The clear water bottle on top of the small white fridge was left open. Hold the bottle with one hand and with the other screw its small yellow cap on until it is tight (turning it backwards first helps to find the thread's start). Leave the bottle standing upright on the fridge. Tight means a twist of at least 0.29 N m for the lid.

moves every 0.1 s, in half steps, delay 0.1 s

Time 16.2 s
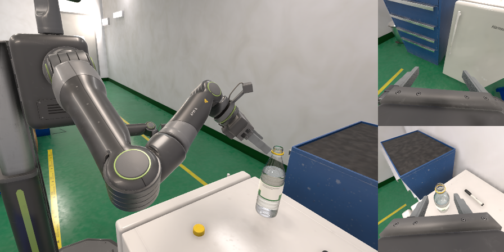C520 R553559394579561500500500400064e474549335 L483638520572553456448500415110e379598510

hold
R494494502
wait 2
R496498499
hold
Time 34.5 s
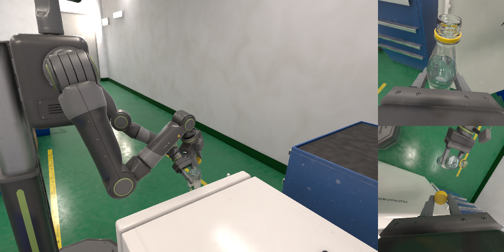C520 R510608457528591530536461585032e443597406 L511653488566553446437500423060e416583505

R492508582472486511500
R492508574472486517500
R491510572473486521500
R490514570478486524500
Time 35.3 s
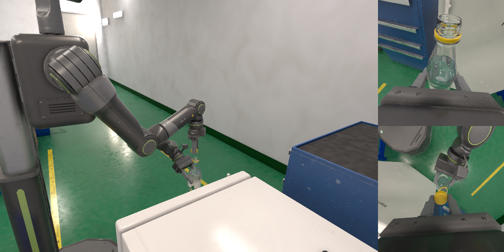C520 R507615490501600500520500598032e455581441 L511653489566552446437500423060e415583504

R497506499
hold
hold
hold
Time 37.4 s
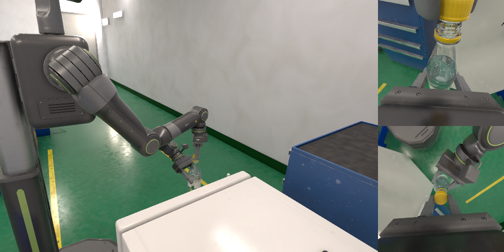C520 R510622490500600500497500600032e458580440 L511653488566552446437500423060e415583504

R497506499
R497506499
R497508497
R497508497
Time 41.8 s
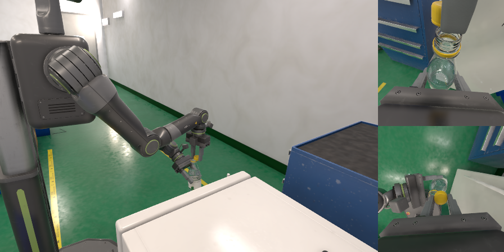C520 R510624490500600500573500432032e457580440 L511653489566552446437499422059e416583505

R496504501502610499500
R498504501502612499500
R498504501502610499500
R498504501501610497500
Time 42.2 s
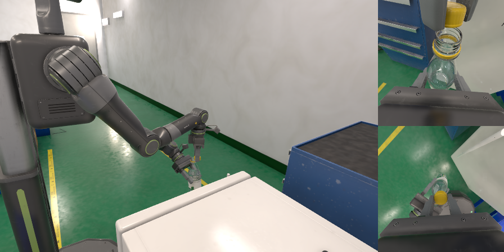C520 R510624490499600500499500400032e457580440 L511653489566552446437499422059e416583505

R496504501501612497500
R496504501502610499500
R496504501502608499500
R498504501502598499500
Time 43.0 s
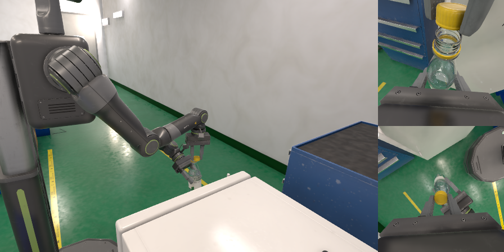C520 R509624490500600500401500484032e457580440 L512653489565553446437499422059e416582505

R499504498501532497500
R499504498500526500500
R500504500500520500500
R500504500499516498500
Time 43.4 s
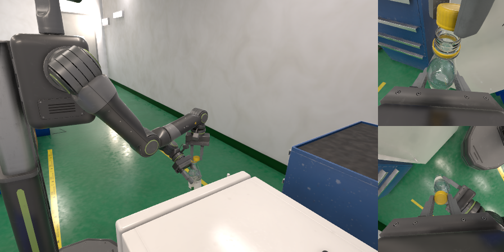C520 R509624490499600500400499507032e457581440 L512653489565553446437499422059e416582505

R499504498499516498500
R499504498499514498500
R499504498500510500500
hold
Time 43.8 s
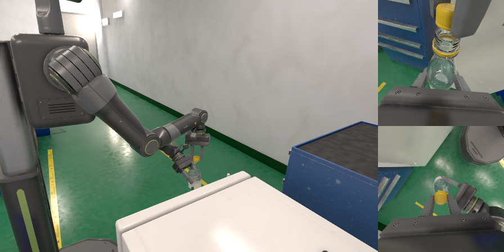C520 R510624490500600500401500517032e457580440 L512653489565553446437499422059e416582505

hold
R497504499499506498492
R497504499499512498500
R497504499499516498500
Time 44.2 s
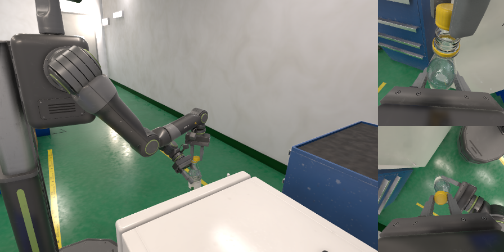C520 R509624490500600500402500521032e457580440 L512653488565553446437499422059e416582505

R499504498500518500500
R499504498502516499500
R499502498499514498500
R499502498499512498500
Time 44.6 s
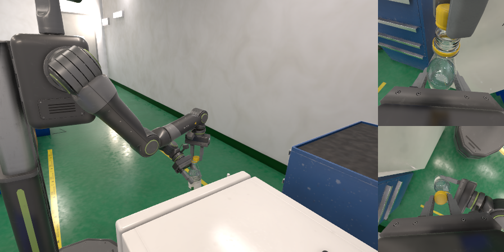C520 R510625490500600500406500533032e457581440 L512653488565553446437499422059e416582505

R499504498500510500500
R499504498
hold
hold
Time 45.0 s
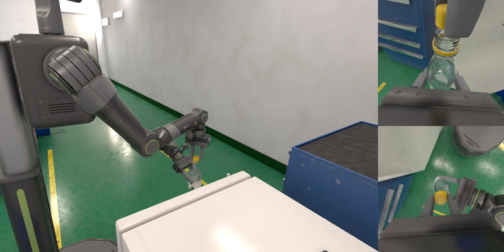C520 R510624490500600500408500538032e457580440 L512653488565553446437499422059e416582505

R497496499
R497488499
R497480499499490498500
R497474499500474500500
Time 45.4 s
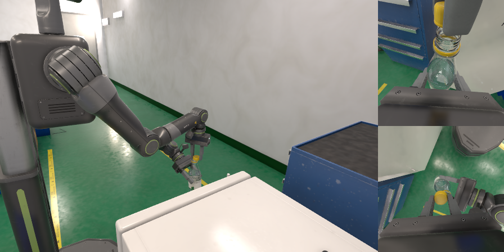C520 R510623490500600500407500537032e457580440 L512653488566553446437500423059e415583504

R496476501500450500500
R494482502500426500500
R492486502500408500500
R492488502500398500500 L496494499501500502500
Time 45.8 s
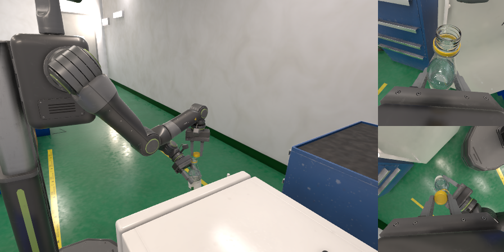C520 R509619491500600500400500494032e457580441 L511653488566553446437500423059e415583504

R492492500500392500500 L496492499503500503500
R492496500500390500500 L496492499503500503500
R493498498500392500500 L495492497503500503500
R493498498500392500500 L497492497505500503500
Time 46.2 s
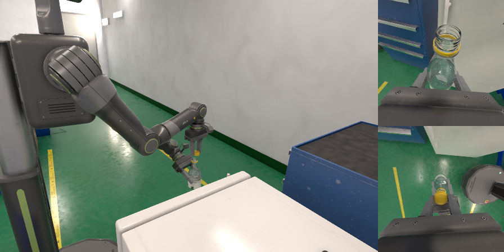C520 R508618491500600500436500423032e456580441 L511653489564555447437500423059e415584503

R494500495500392500500 L497492497505500503500
R496500495500392500500 L497492499503500503500
R498498494500392500500 L497492499503500501500
R500498494500390500500
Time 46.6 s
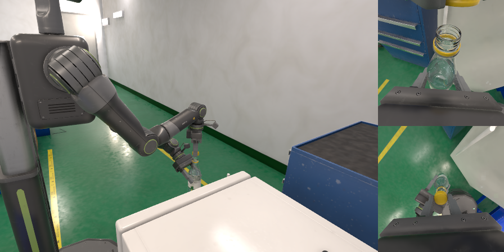C520 R507618491500600501513501401032e456580441 L511652488563559449437501423059e414584502

R500498494499390498500
R500498494499390498500 L496492501
R501498496500392500500
R501498497500392500500
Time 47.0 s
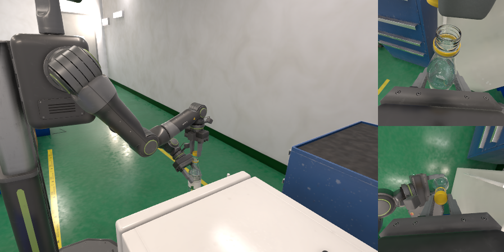C520 R508618489500600500582500443032e456581440 L512652488563559449437501423059e413585501

R502498499499390498500 L496496499
R502498499499390498500
R502498499500392500500
R502498499500392500500
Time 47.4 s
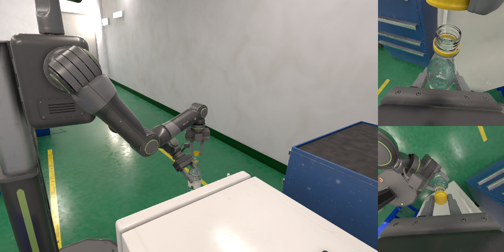C520 R509618489500600500598500522032e457580440 L511652488563559449437501423059e413585501

R503498501500392500500
R501496502499394498500
R501496502499408498500
R499498503500426500500
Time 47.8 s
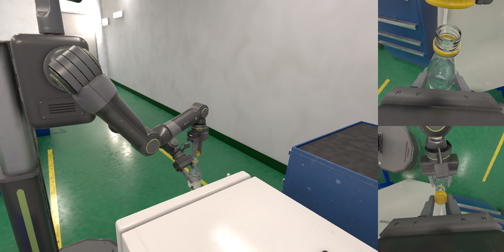C520 R510618490500600500553500585032e458580440 L511652488563559449437501423059e413585501

R498498501500446500500
R497498499500466500500
R497498499500484500500
hold
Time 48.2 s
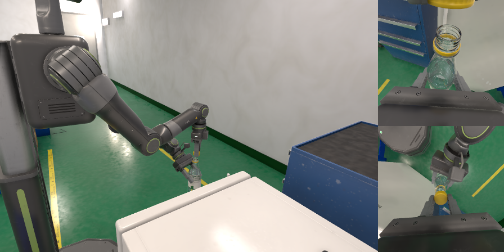C520 R510618490500600500519500598032e458579441 L511652488563559449437501423059e413585501

hold
R494504500500496500500
R489510499500490500500
R491516499500484500500
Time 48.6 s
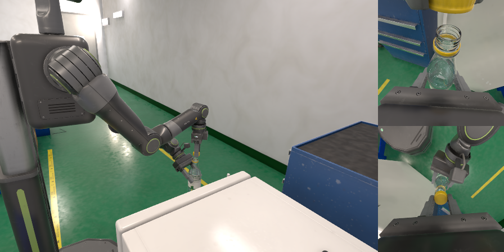C520 R509619490500600500516500599032e458580441 L511652488563559449437501423059e413585501

R494518500500480500500
R496514499500476500500
R497510499502474499500
R497508499502478499500
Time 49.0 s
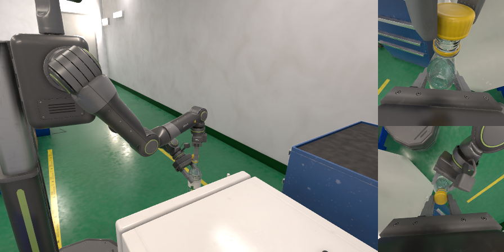C520 R509622490500600500500500600032e457580440 L511652488563559449437501423059e413585501

R497506499499486498500
R497504499499492498500
R496504499500498500500
R497504499
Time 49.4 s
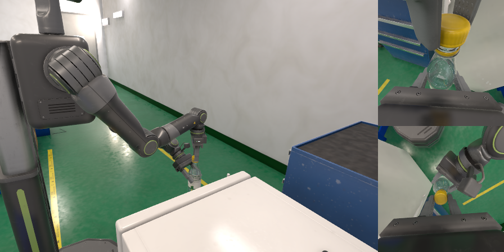C520 R509624490500600500490500600032e456581440 L511652488563559449437501423059e413585501

R497502499
R497500499
hold
hold
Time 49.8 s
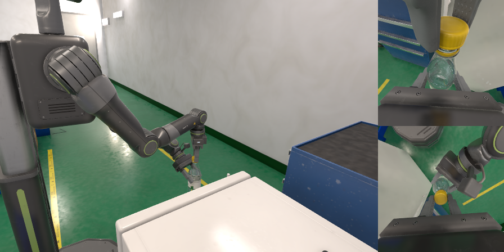C520 R509625490500600500491500600032e456581440 L511652488563559449437501423059e413585501

R497500499500518500504
R497502497500542500500
R497502497500566500500
R497502497500584500500
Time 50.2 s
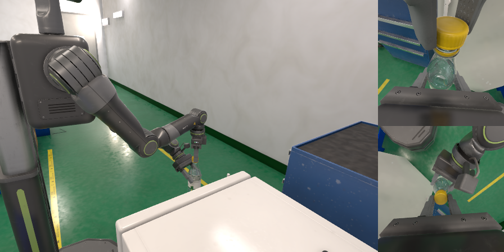C520 R509625490500600500512500599032e456581440 L511652488563559449437501423059e413585501

R497500497498598501500
R497502497498606501500
R495502497500610500500
R494502495500610500500
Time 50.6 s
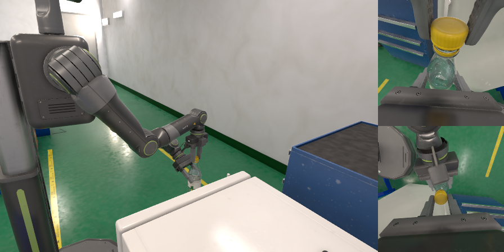C520 R509625490500600500576500565032e456581440 L511652488563559449437500423059e414584502

R495502497498610501500
R493502498498610501500
R493502498498610501500
R494502500501612502500
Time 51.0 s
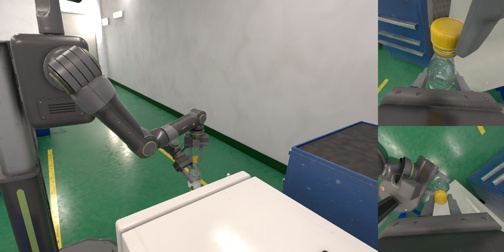C520 R508625490500600500599500488032e455582439 L511652488563559449437500423059e414584502

R496502499501612502500
R496502499501610502500
R496500499501610502500
R494500502501610502500
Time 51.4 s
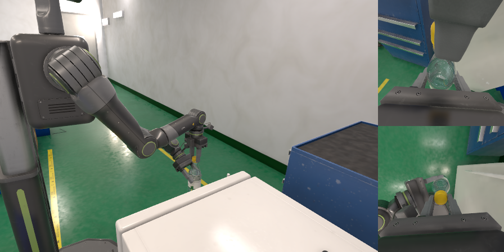C520 R508625490500600501558500419032e455582439 L511652488562559449437501423059e414584502

R496502501501610502500
R496502501501610502500
R498500501501610502500
R498500501501610502500
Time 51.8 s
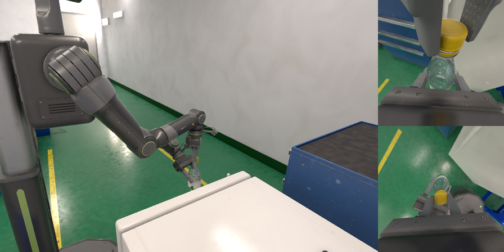C520 R507625491501600501479501402032e454582440 L511652488562559449437501423059e414584501

R498500501501610502500
R498500501499606503500
R500500500498596501500
R499500498500582500500
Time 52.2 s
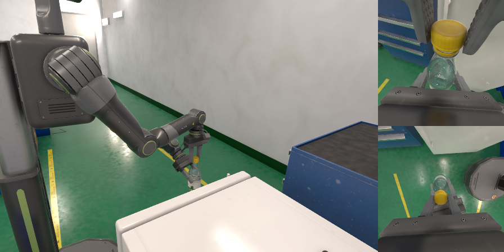C520 R508626491500600500415501447032e455581440 L511652488562559449437501423059e413584501

R499500498500566500500
R497500499501552502500
R497500499499540503500
R497500499498530501500
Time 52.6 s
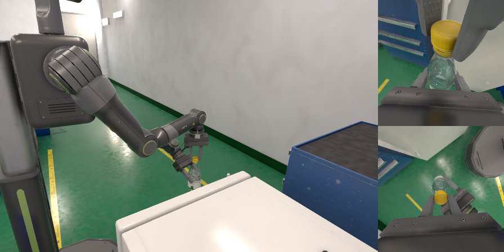C520 R508626491501600501400501491032e455581440 L511652488562559449436501423059e414584501

R497500499500526500500
R499500498500524500500 L498494501
R499500498500520500500
R499500498500518500500
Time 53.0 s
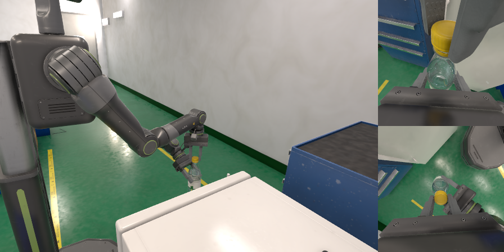C520 R508626491500600500400500507033e455581440 L511652488562559448435501424059e414584502

R497500499500516500500
R497500499500512500500
hold
hold
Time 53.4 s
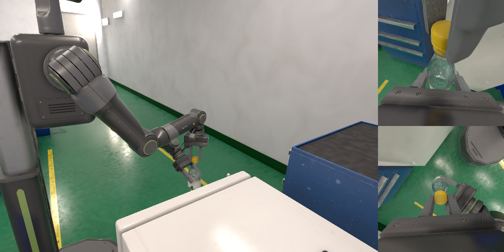C520 R508626491500600500401500515032e456581440 L511652488562559448435501424059e414584502

R499500498500504500520
hold
hold
hold
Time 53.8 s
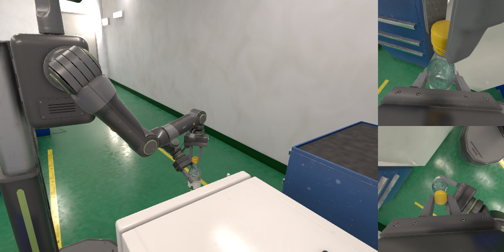C520 R508626491500600500401500516032e456581440 L511652488562559448435501424059e414584502

hold
hold
hold
hold
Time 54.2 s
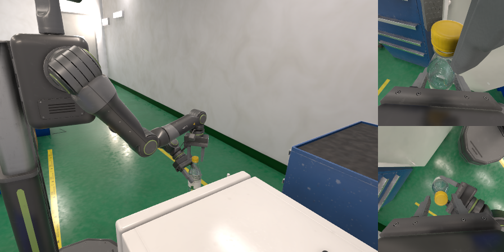C520 R508626491500600500401500517052e456581440 L512652488563559450437502423059e413585501

R497498499502500499500
R497498499504494499500
R497498499505484496500
R498498501508468493500
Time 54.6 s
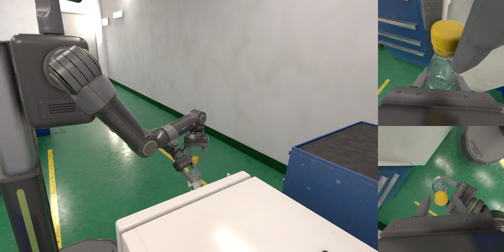C520 R508626491501600501401500514052e455581440 L511652488563559449437501423059e413585501

R496498501512454492500
R498498501513442490500
R498498501516436485500
R498500501517434482500
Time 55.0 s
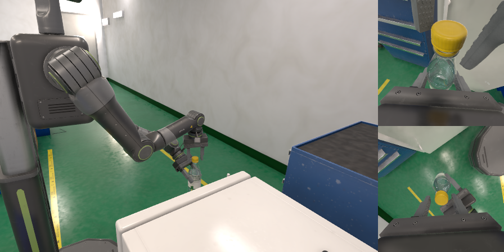C520 R508626491505599512403508477052e452584437 L511652488563559449437501423059e413585501

R498500501515432481500
R498498501514432479500
R496498501514434477500
R496498501513434473500
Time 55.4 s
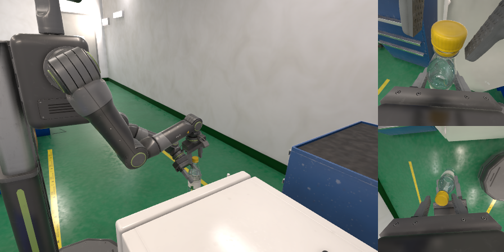C520 R508626492510596528429526435052e447589432 L511652488563559449437501423059e413585501

R498498501513434469500
R498498501513438467500
R498498501510440465500
R498498501509440462500
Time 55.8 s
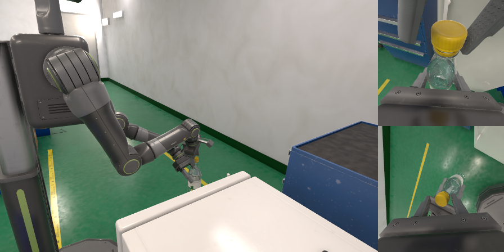C520 R508626492515589543475545414052e443592426 L511652488563559449437501423059e413585501

R498498501508440460500
R498496501507444456500
R498496501506446452500
R498496501503448449500
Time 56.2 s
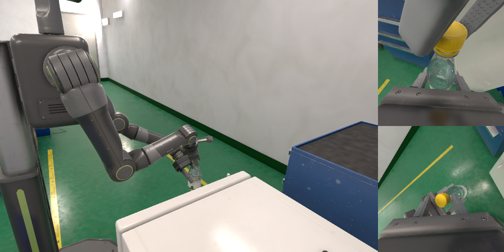C520 R508626492520580556528550418052e439595421 L511652488563559449437501423059e413585501

R498496501500450448500
R498496501500454446500
R499496498497458444500
R499496498496464447500
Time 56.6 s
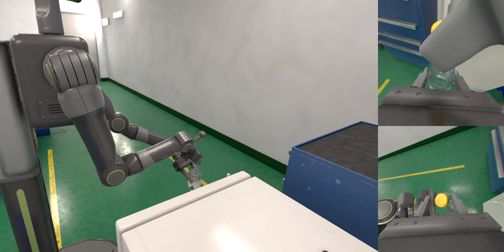C520 R509625493529570565572529437052e433597417 L511652488563559449437501423059e413585501

R499496498496470453500
R497498499496480466500
R498498501498488480493
R498498501499494490500
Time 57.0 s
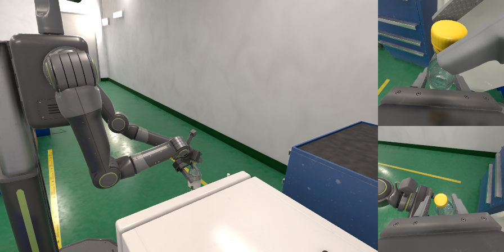C520 R509625492536562570588503453052e428598415 L511652488563559449437501423059e413585501

hold
hold
hold
R497498499500500500493
